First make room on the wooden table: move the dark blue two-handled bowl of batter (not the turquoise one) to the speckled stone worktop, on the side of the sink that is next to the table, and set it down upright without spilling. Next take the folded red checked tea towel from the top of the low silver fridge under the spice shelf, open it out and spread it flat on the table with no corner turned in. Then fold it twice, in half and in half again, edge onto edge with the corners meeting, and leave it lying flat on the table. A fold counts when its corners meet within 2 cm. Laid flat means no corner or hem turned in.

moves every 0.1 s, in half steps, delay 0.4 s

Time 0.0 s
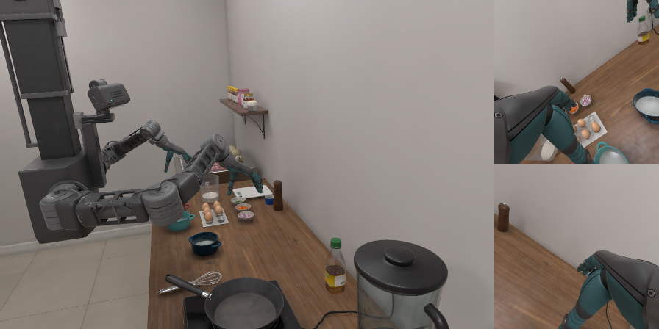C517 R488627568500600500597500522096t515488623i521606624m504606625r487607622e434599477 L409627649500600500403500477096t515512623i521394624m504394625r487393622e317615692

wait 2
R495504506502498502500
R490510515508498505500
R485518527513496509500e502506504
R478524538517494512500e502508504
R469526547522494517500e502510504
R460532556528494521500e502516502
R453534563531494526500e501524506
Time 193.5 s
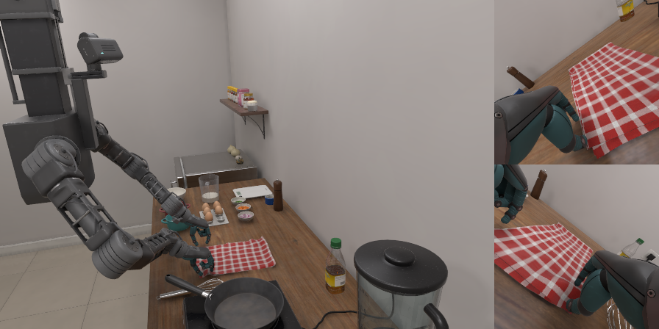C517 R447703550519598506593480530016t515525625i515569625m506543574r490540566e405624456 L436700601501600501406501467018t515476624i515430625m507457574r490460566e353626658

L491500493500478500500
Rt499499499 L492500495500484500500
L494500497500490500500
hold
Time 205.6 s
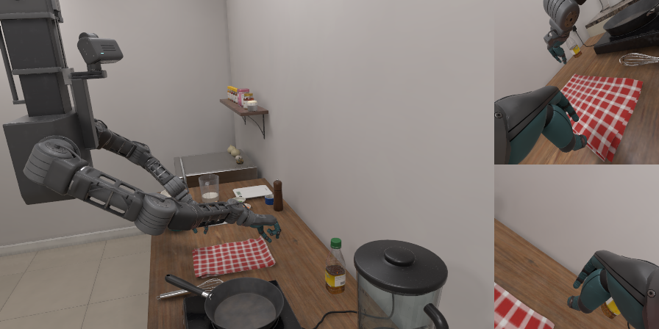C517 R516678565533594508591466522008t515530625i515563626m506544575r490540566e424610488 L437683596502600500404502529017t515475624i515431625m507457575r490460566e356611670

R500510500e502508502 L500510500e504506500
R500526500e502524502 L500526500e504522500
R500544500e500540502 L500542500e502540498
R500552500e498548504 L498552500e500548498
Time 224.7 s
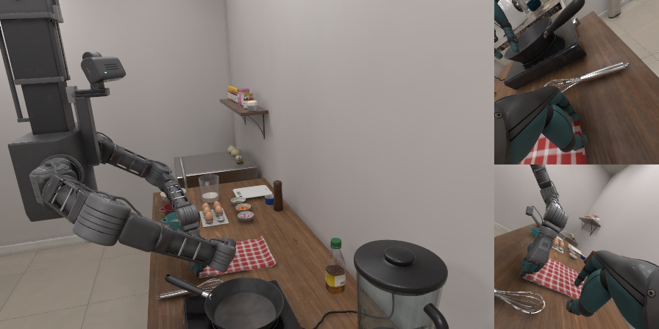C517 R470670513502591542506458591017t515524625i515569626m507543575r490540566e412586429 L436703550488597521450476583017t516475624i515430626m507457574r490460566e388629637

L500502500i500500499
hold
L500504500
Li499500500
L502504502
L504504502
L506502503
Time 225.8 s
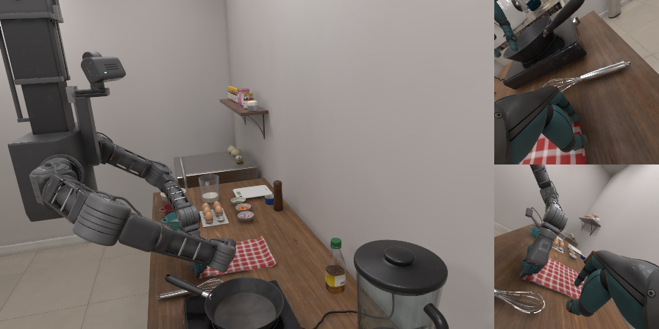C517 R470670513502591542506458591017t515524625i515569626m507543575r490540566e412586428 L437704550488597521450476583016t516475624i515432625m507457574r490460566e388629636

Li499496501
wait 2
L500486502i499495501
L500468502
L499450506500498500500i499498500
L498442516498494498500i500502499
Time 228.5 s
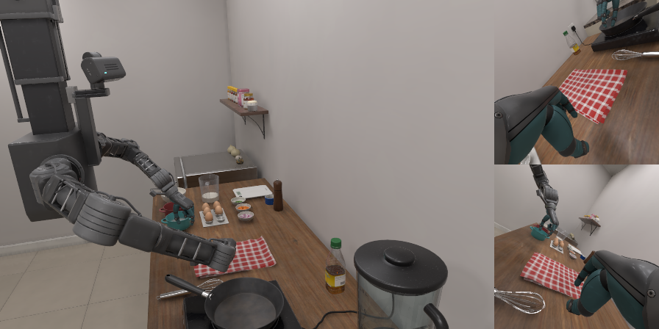C517 R470670513502591542506458591017t515524625i515569626m507543575r490540566e412586428 L419678608500600500404500529032t514486624i515421625m507457574r490460566e338609683

R477482512494520503500t500496500e467492470 L495478510500496500500e497480506
R468476515489528505500t500496500i500504500e463484466 L495472511500492500500t500505500i500495500
R466470518487532505500t501495500i500505500e467470472 L495466511500490500500e496486502
R466470518490532503500e474464481 L493468513500492502500e487482507
R476480514494520501500t500497500e481480486 L495478510
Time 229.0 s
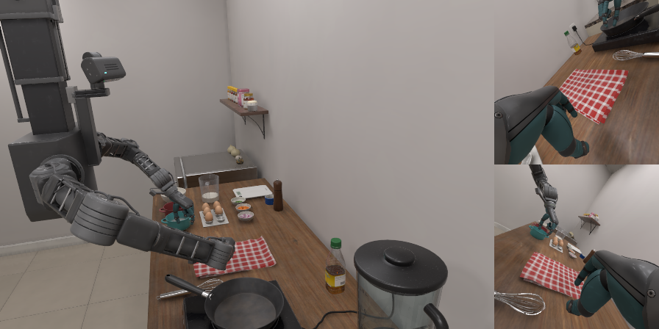C517 R468669514504592540511460591021t515522625i515572626m507543575r490540566e409585425 L419676609500600500404500528035t514488624i515418625m507457574r490460566e338608684

R489490507498508502500e489502491 L497492506500498500500t501501500
Re491520491 L500500500
Re493522491 L500500498
Re489524493 Le502500500
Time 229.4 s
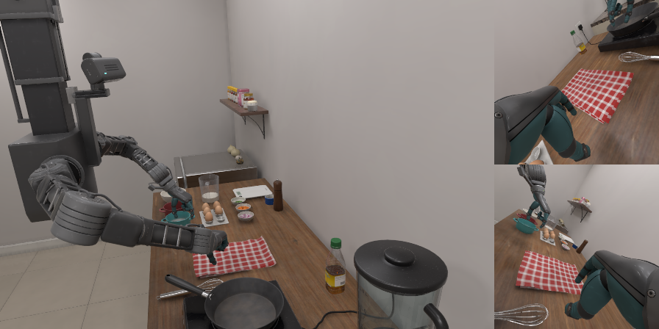C517 R461663517509594532531467589028t515517625i515577626m506543575r490540566e403579421 L418669611500600500403500523041t514491624i515415625m507457574r490460566e336604685

Re489524495
Re490520495
Re492522497
Re489524495
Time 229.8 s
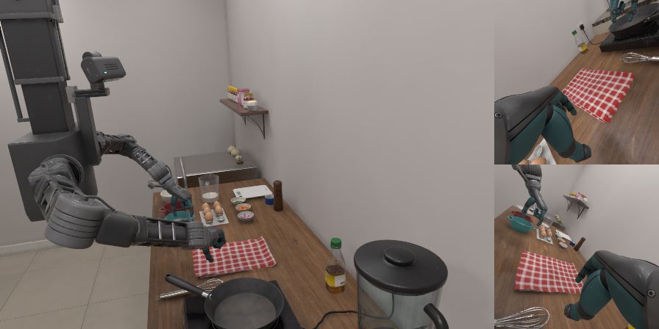C517 R461663518509595531533468589029t515516625i515578626m506543575r490540566e402582419 L418669611500600500402500522042t515492624i515414625m507457574r490460566e336604685

Re489524495
Re490524497
Re490524497
Re490522497
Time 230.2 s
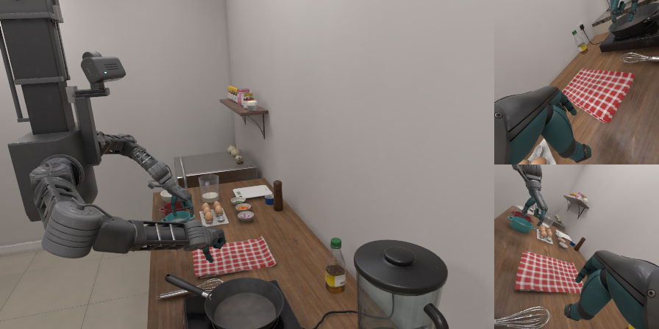C517 R461663518509595531533468589029t515516625i515578626m506543575r490540566e399588418 L418669611500600500403500522042t515492624i515414625m507457574r490460566e336604685

Re490520497
Re488524497
hold
Re490522499
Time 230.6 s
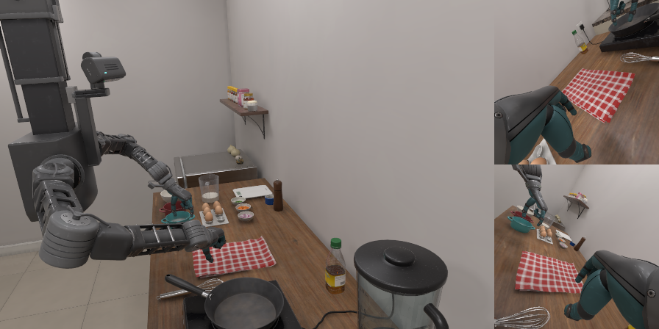C517 R461663517509595531533468589029t515516625i515578626m506543575r490540566e397592417 L418669611500600500403500522042t515492624i515414625m507457574r490460566e336604685

Re490522499
Re488526499
R500500502e490526501
Re488528501
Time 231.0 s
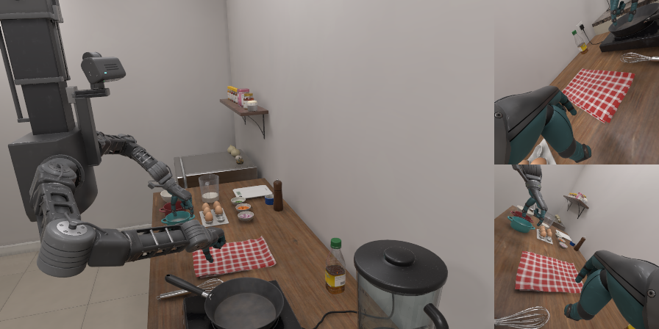C517 R461663517509595531533468589029t515516625i515578626m506543575r490540566e395596417 L418669611500600500403500522042t515492624i515414625m507457574r490460566e336603685

Re488526501
Re490528503
Re488530503
Re485534504
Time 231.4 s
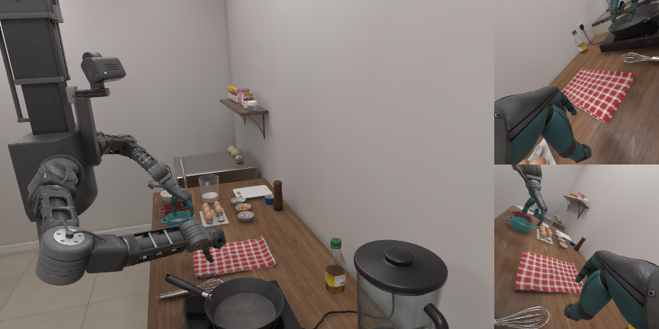C517 R461663518509595531533468589029t515516625i515578626m506543575r490540566e393602417 L418669611500600500403500522042t515492624i515414625m507457574r490460566e336603685

Re485536506
Re483538508
Re483544510
Re481546512
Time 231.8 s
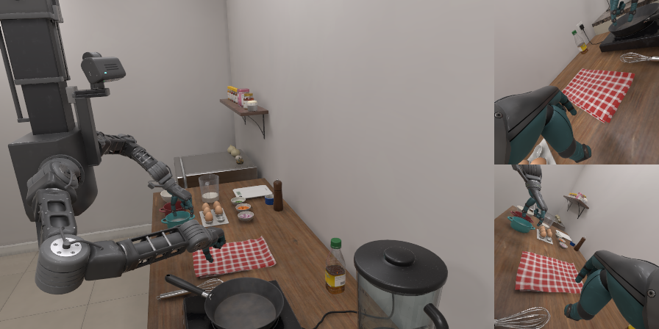C517 R461663518509595531533468589029t515516625i515578626m506543575r490540566e391606417 L418669611500600500403500522042t515492624i515414625m507457574r490460566e336604685

R498500502500502500500t500496500i500504500e480546514 L500498500t499502500i500497500
R485488508496512502500e484516502 L497486506500496500500
R472478515491524505500e489486489 L495474511500494500500t500505500i500495500
R470474517491526505500t500495500i500505500e491486489 L493472511500494500500
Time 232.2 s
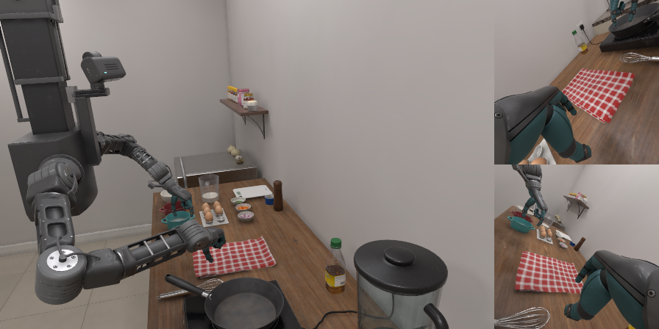C517 R461663518509595531533468589029t515516625i515578626m506543575r490540566e388614418 L418669611500600500403500522042t515492624i515414625m507457574r490460566e336603685

R476482514494520503500e488510501 L495480508500494500500
R480484522494512501500e479562526 L497484506
R481482524494510499500e459620566 L497484506500496500500
R483484512494516501500t500497500i500503500e437650600 L497482510500496500500t500502500i500498500
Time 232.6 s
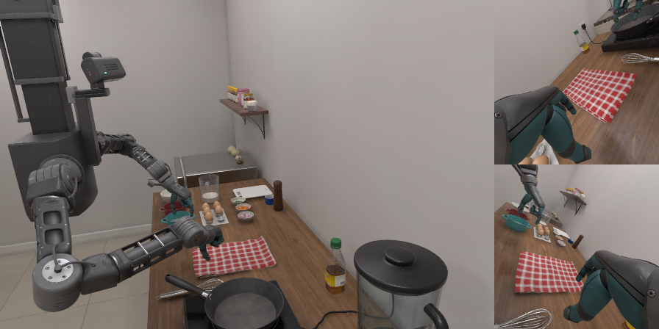C517 R457660519510596526543472586035t515512625i515581626m506543575r490540566e384618418 L417666613500600500402500520048t515496624i515410625m507457574r490460566e334601686

R477484504491524505500e432642621 L495478511500494500500
R475482505491526505500t500496500i500503500e446618631 L495476510500494500500t500503500i500497500
R479482510492522503500e466580611 L495478508
R485488508494514503500e482544574 L497486506500496500500
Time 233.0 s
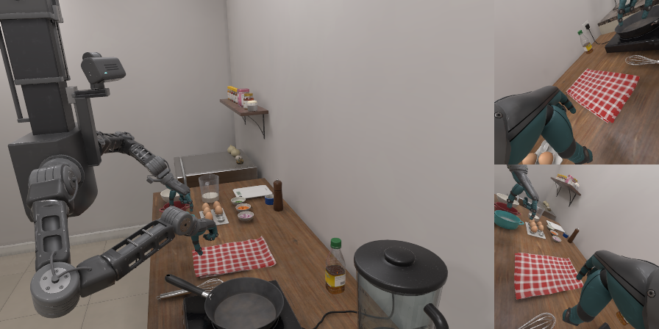C517 R453656523512597521551476582041t515509625i515585626m506543575r490540566e376638430 L416662614500600500401500516050t515497624i515409625m507457574r490460566e333599687

R494492503496506502500e494518536 L500494500500498500500
hold
L500500500
hold
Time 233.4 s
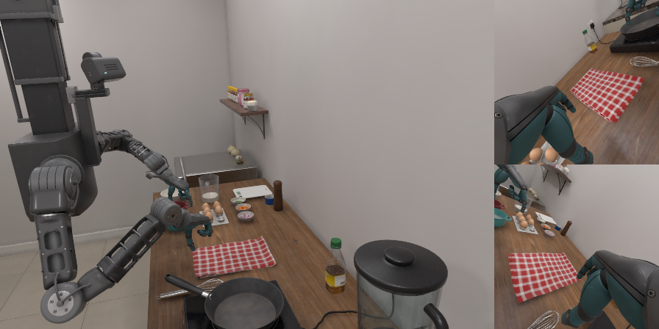C517 R449653523512598514565482573046t515505625i515589626m506543575r490540566e367655451 L415658616500600500401500513054t515500624i515406625m507457574r490460566e331597687

hold
hold
hold
hold
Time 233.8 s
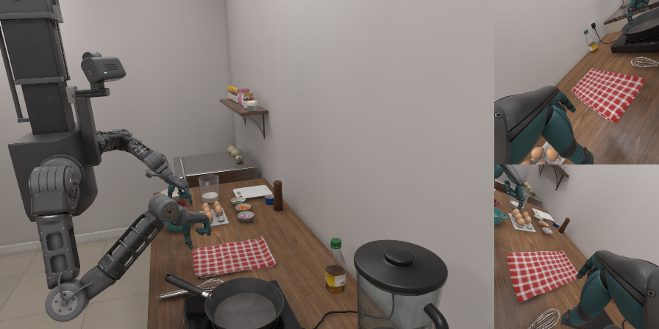C517 R449653523512598513567483573047t515504625i515589626m506543575r490540566e367656453 L415657616500600500401500512055t515501624i515406625m507457574r490460566e331597687

hold
hold
hold
hold
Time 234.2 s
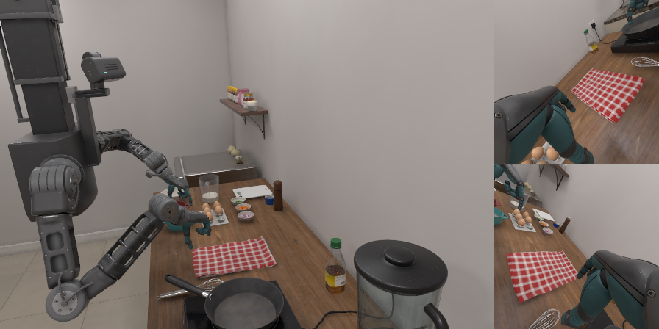C517 R449653523511598513566483573047t515504625i515589626m506543575r490540566e367656453 L415657616500600500401500512055t515501624i515406625m507457574r490460566e331597687

hold
hold
hold
hold
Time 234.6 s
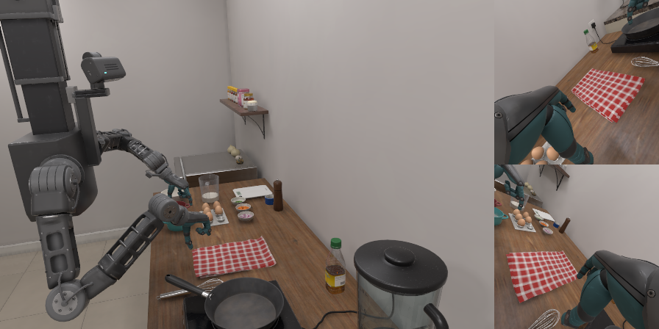C517 R449653523511598513566483573047t515504625i515589626m506543575r490540566e367656453 L415657616500600500401500512055t515501624i515406625m507457574r490460566e331597687

done
